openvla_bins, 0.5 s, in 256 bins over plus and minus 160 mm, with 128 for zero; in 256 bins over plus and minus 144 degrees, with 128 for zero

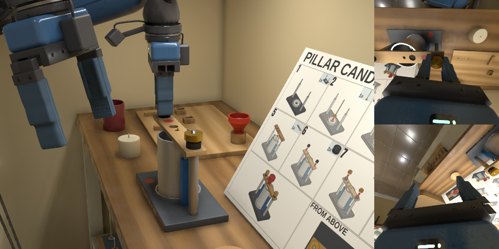R -125 -4 551, 24 94 25, 37 -33 87, 94. L -43 -35 891, 0 95 32, -15 -32 94, 29. Base. Camera 1254, 0 -95 -32

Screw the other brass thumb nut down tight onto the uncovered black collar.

128 128 128 128 128 128 255 127 128 128 128 182 146 51 128 128 128
